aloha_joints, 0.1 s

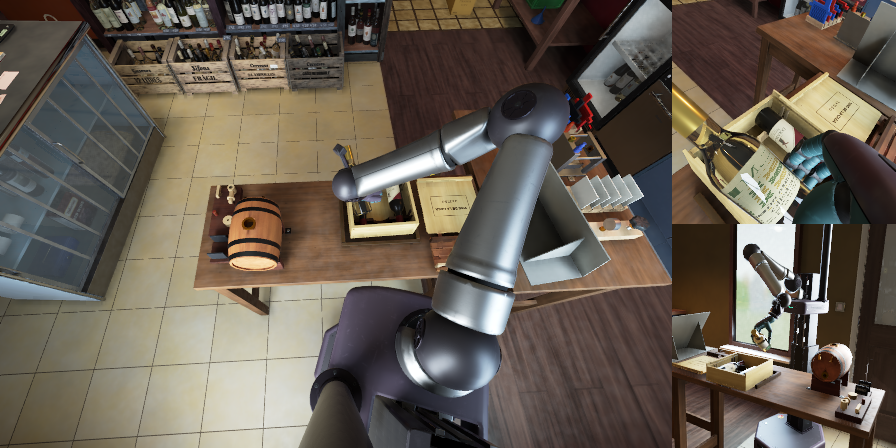R joints 4 64 52 113 72 -67 -8, 477 220 198, 17 32 -93, 62 -77 -15, 48, tips 16 16 124, 20 80 125, 3 80 125, -13 80 121, -28 76 109. Torso joints 926. Base. Camera 3 170 940, 42 11 -90, 25 -97 0
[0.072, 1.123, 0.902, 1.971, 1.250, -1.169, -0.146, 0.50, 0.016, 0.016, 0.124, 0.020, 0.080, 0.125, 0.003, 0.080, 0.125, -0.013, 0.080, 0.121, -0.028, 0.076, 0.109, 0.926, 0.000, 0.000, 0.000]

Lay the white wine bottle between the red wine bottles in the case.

[0.043, 1.147, 0.876, 1.827, 1.468, -1.271, -0.329, 0.35, 0.018, 0.056, 0.112, 0.021, 0.058, 0.121, 0.004, 0.066, 0.122, -0.013, 0.074, 0.121, -0.028, 0.075, 0.109, 0.926, 0.000, 0.000, 0.000]
